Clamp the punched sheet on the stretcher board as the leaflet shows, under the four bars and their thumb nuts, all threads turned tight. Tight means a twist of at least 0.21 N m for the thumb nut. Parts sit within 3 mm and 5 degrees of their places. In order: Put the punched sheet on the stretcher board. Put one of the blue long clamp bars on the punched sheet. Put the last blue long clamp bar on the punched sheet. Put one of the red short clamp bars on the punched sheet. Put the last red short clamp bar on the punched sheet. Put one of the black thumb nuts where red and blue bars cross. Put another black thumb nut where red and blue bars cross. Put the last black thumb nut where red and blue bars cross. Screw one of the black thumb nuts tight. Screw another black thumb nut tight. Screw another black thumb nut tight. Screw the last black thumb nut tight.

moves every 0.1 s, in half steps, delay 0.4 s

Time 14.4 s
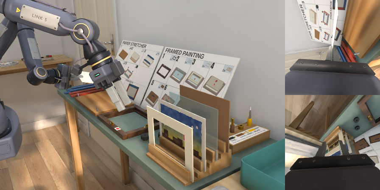C518 R484570432541591489527500596042e387489445 L422583571562522575477597491000e367509564

L521540454509490483500e517562397
L516532471507492487500e506550417
L510522477505494492500e499536434
L503510488e498520464
L500502496
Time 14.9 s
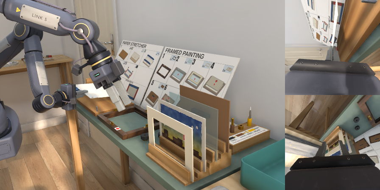C518 R484570431541591489527500596042e387489445 L430596551555505583495600497000e379527534

L498498502500500500500
hold
L498500500
L500502500
L500506500500500498500
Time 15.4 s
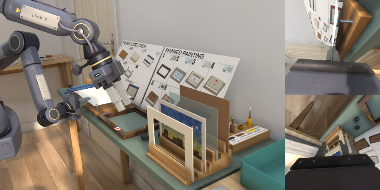C518 R484570432541591489526500596042e387489445 L432600547552500586500600500000e378531525

L500508500
L498508500
L498508500
L498508500
L498508500
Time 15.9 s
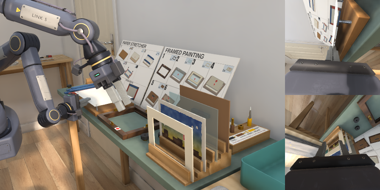C518 R484570432541591489526500596042e387489445 L433602547552500586500600500000e379533525

L498506502
L498504502
hold
hold
L496498500
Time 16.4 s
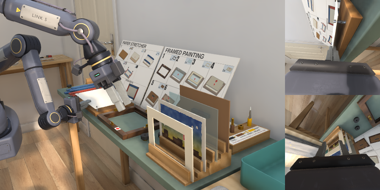C518 R484570432541591489526500596042e387489445 L433604547552500586500600500000e380535524

L496498500500500500510
L498498500500500500508
L498498500
hold
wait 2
L496498500
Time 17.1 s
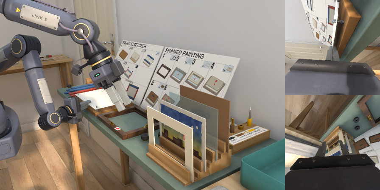C518 R484570432541591489526500596042e387489445 L433605547552500586500600500004e380535524

L490498495
L481498489
L475498486e488496475
L469496482500502500530e479490463
L463492483496506504500e476474476
L461484489493510513500
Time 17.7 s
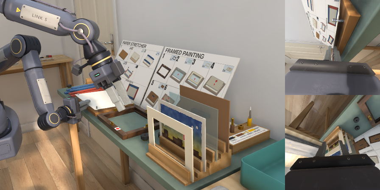C518 R484570432541591489526500596042e387489445 L431605546552500586500600500007e379535524

L470470502489516519500
L483460519490522525500
L495452538494526526500
L498450552500528526500
L498450564506530524500
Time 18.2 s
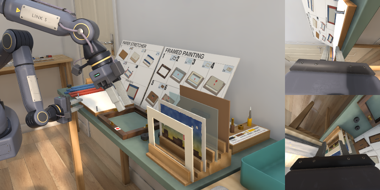C518 R484570431541591489526500596042e387489445 L423601543558507581493600496034e373525522

L499452572510530523500
L495460579512528523500
L494466583516528525500
L490476581518526525500
L487484577520524525500
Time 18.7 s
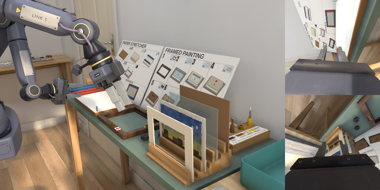C518 R484570432541591489526500596042e387489445 L423589557573522565469595502037e362503542

L483492575520524525500
L481498569518522525500
L476506566518522527500
L476510562518522529500
L476514560518520529500
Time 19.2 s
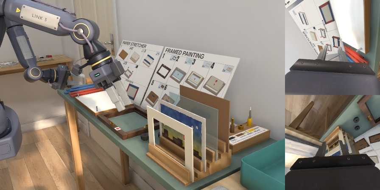C518 R484570432541591489526500596042e387489445 L421584578581530551452584526037e348493561

L476518556516520529500
L474522554516520529500
L474524554514520531500
L476524552512520531500
L476524552512520531500
